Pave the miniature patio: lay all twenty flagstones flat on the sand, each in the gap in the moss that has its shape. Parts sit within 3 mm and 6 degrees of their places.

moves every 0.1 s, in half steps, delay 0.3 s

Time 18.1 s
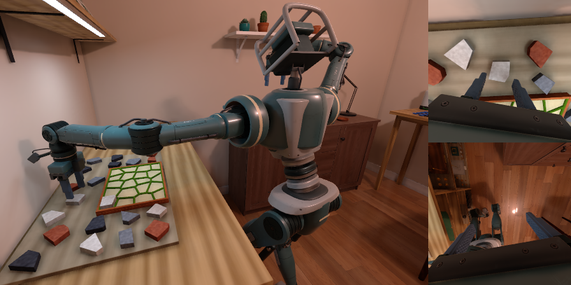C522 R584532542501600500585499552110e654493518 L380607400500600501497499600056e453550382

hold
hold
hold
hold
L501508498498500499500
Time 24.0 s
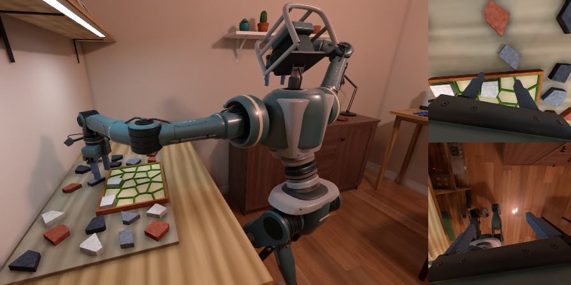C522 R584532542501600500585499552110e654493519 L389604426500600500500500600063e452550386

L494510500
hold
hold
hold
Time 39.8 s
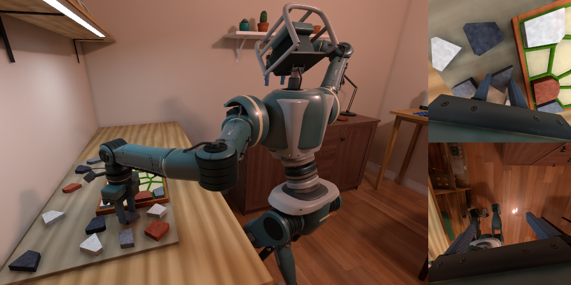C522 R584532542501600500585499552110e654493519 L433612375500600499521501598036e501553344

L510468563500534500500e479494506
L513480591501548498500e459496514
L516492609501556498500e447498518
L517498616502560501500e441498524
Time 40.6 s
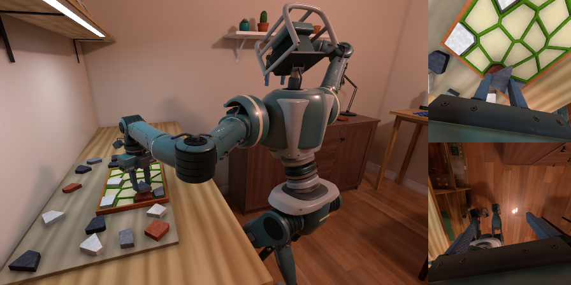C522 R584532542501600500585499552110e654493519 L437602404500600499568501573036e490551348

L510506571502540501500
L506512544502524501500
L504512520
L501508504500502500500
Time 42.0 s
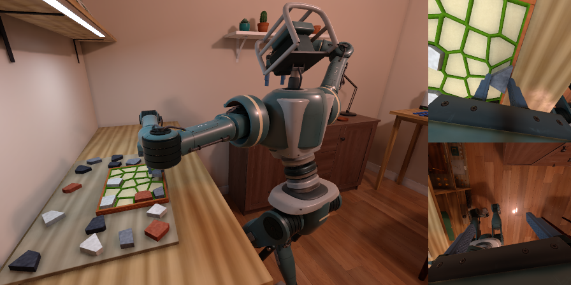C522 R584532542501600500585499552110e654493519 L441604432500600499595500532036e469550362

L500512500500500500510
L500504500500500500506
hold
hold
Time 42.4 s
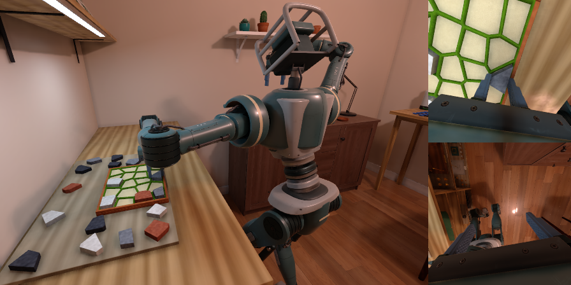C522 R584532542501600500585499552110e654493519 L440609432500600499595501532036e468549363

L500500500
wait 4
L500486500
L499472502
L495468513500504500500
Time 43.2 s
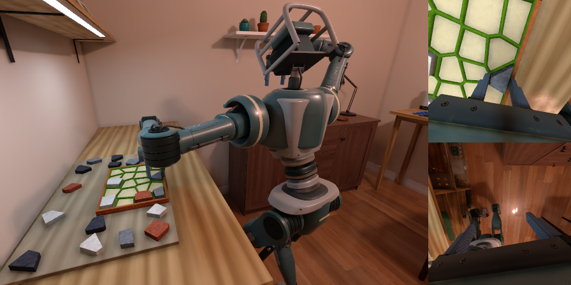C522 R584532542501600500585499552110e654493519 L440610432500600499595501532042e468549363

L490472530500506500517
L478484558500510500500
L468496582500512500500
L462500599500516500500
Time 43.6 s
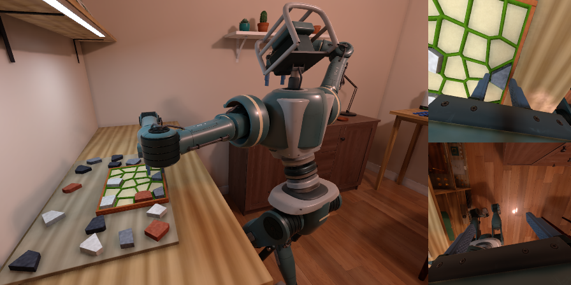C522 R584532542501600500585499552110e654493519 L440605433500600499595501531042e467549364

L460500605500516500500
L461500607500516500500
Re500500500 L459500607500518500500e457498606
L459498607501518503500
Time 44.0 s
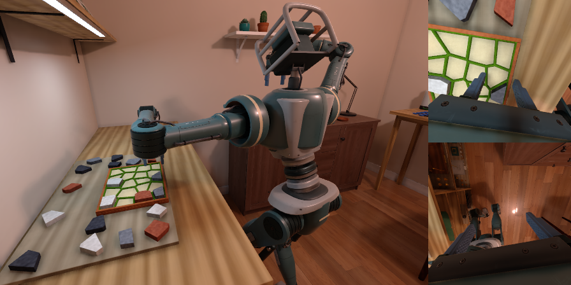C522 R584532542501600500585499552110e654493519 L434603450500600499598500522059e456550379

L459498607501516503500
L461510603500516500500
L464520593502516501500
L473524567501510503500
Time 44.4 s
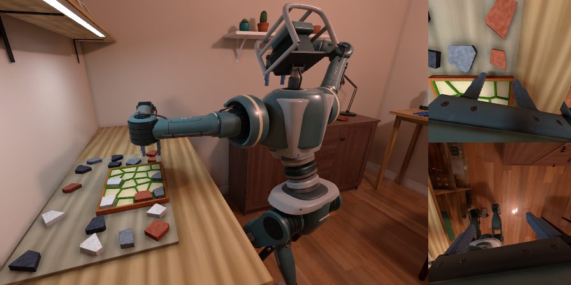C522 R584532542501600500585499552110e654493519 L425603473501600499600500509059e446550402

L484522541501506503500
L492516516
L496508505
hold
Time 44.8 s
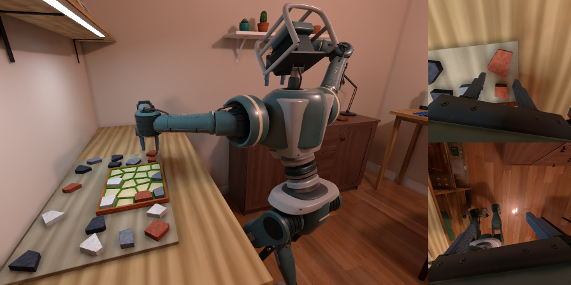C522 R584532542501600500585499552110e654493519 L418607493501600499600499498059e444551423

hold
hold
hold
hold
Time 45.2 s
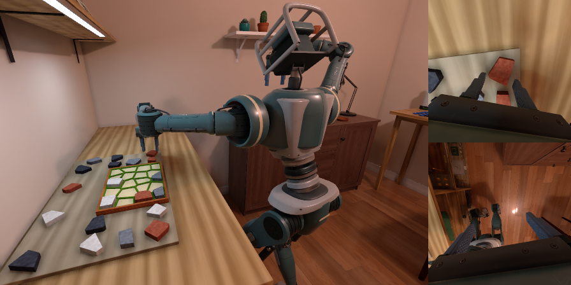C522 R584532542501600500585499552110e654493519 L417609495500600499600500497059e445552426

L498510499500502500500
L496520499499504502500
L498522499
L500520500500500500492
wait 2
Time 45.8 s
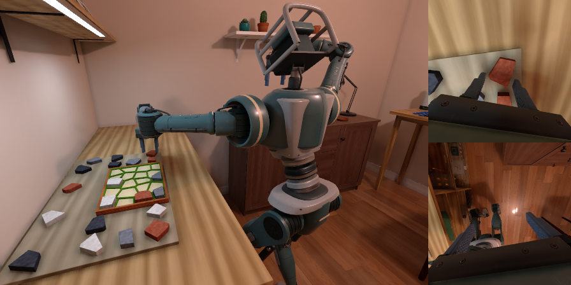C522 R584532542501600500585499552110e654493519 L417611495499600499600501496059e445552426

L500500500500500500492
hold
hold
L500498500
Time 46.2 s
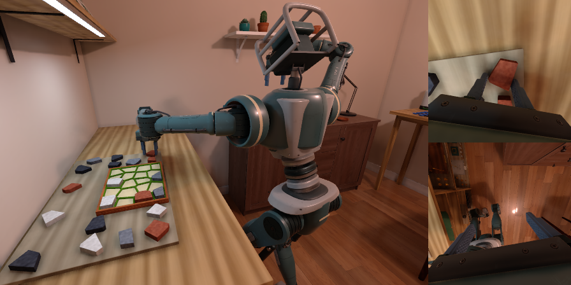C522 R584532542501600500585499552110e654493519 L416614495499600499600501496051e445553426

L500484500500500500492
L500466500500498500500
L498456493500490500500
L498456480500478500500
L496464463500458500500e498482463
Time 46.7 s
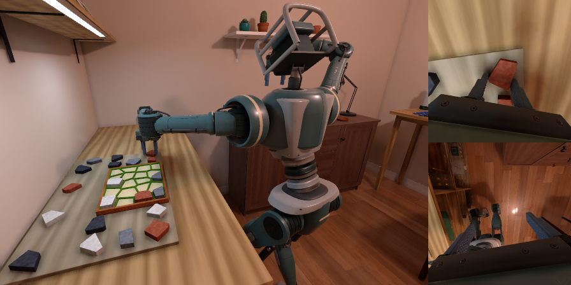C522 R584532542501600500585499552110e654493519 L416613495499600499600501496048e445553426

L495474447501438498500
L492486436501426498500
L491496434500420500500
L491500434500418500500
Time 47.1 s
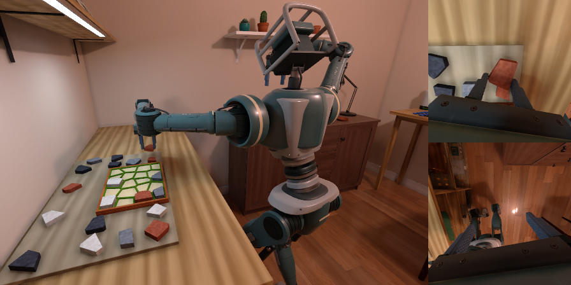C522 R584532542501600500585499553110e654492519 L416604492499600499600501508048e444550422

L493500434501420498500
L494500432501420498500
L492500432498418499500
L491500434498418499500
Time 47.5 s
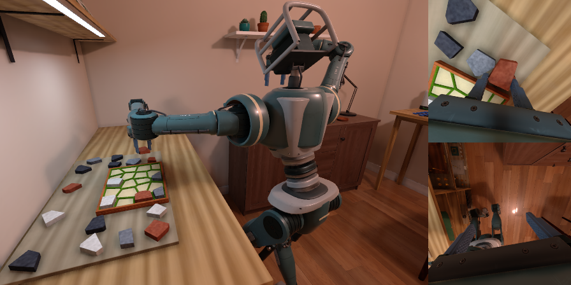C522 R584532542501600500585499552110e654492519 L414602476500600500574500567048e445549408

L493500434500420500500
L493500434500420500500
L492500432500418500500
L492500432500418500500
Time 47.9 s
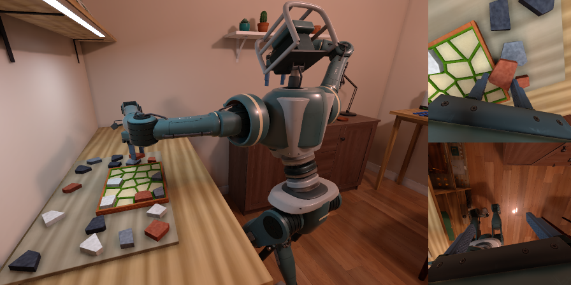C522 R584532542501600500585499552110e654492519 L413602463500600500529500596048e448549396

L491500434500420500500e524504455
L490500435500420500500e522506459
L491498434498420499500e522504459
L491498434498420499500e524500462
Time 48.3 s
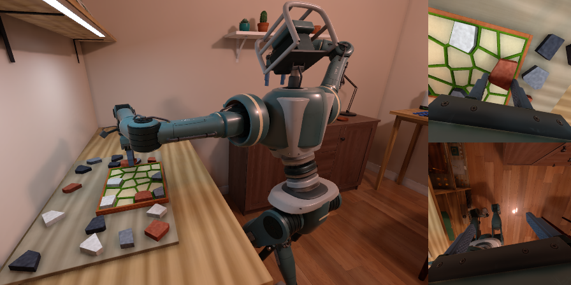C522 R584532542501600500585499552110e654492519 L411602446500600501461499592048e453549384

L491500434500420500500e526502462
Re500500500 L491500434500420500500e527504465
L492500432498418499500e524502468
L492500436498422499500e522498472
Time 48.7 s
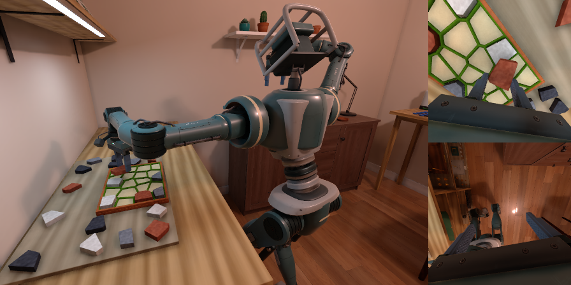C522 R584532542501600500585499552110e654493518 L409602432499600500415499553048e458550375

L492502442498430499500e521500476
L493508458500450500500e515500482
L496512473500470500500e508500488
L498510487498484499500e504500495
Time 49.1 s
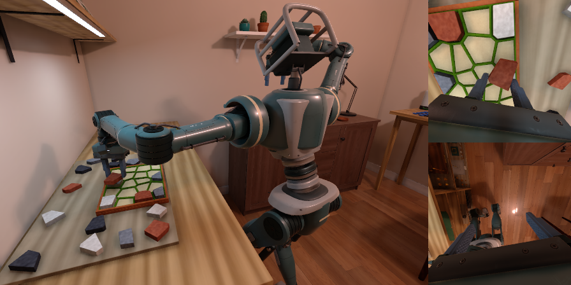C522 R584532542501600500585499553110e654493518 L407602417499600499400499495048e464550368

L499506497e501500498
L499504502e500500500
Le501500498
hold
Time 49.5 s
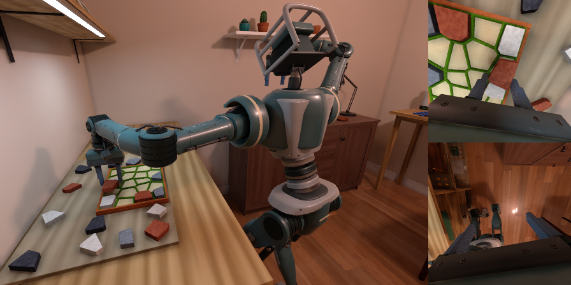C522 R584532542501600500585499552110e654493519 L406604410499600499405499468048e466550365

hold
hold
L499506502
L501516503
L502520501
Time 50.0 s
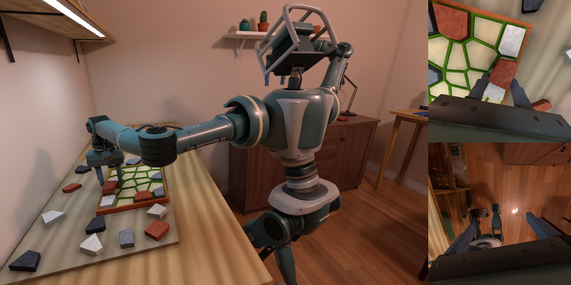C522 R584532542501600500585499552110e654493519 L406604410499600499405499468048e466550365

L500520500
L500514500
L500510500502502501510
L500506500502500501506
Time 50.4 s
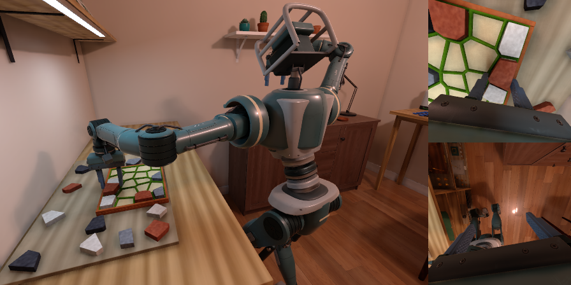C522 R584532542501600500585499552110e654493519 L406608411499600499405499468048e466550366

L500502500500500500500
hold
hold
hold
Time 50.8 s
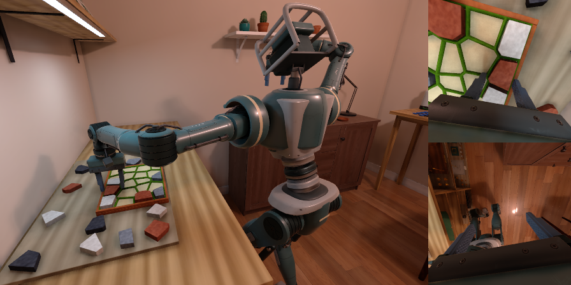C522 R584532542501600500585499552110e654493519 L406610411499600500405499469054e466550365

L500486500
L499472497
L497466484498506499500
L493468466498514499528
L487480434496528501500e514504484
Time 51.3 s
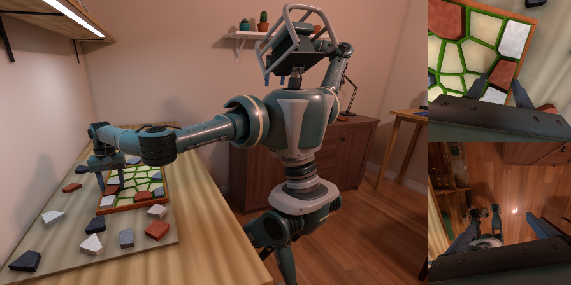C522 R584532542501600500585499552110e654493519 L406609411499600499405499469054e466550365

L479494406496542501500e520504479
L474500390494548500500e520500479
L473502381494552500500e518498483
L471502380493554502500e515498486
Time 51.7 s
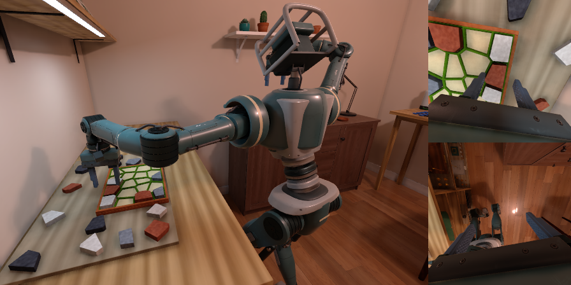C522 R584532542501600500585499552110e654493519 L404602403499600497402499480065e468550363

L471502380493552502500e511498491
L471500382492552504500e506498496
L469502380492554504500
L471510387492550504500
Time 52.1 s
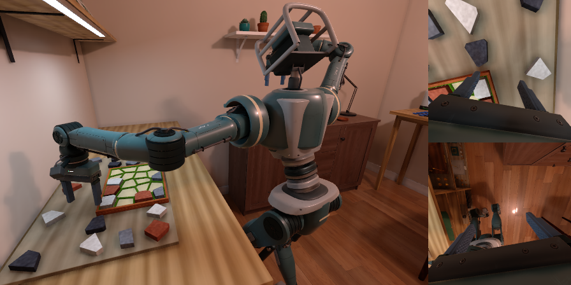C522 R584532542501600500585499552110e654493519 L399602377498600494402499518082e472550360

L474520398494546506500
L479522425494534504500
L486520453497522503500
L491516482
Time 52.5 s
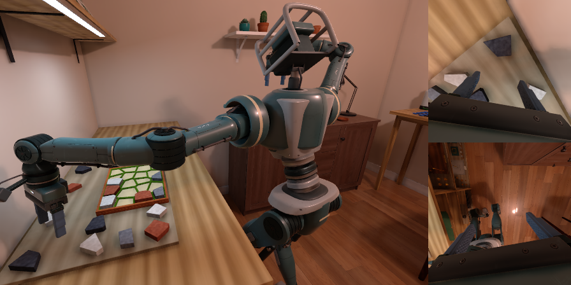C522 R584532542501600500585499552110e654493519 L393603351494599490416500554082e471549360

L496510494
hold
hold
hold
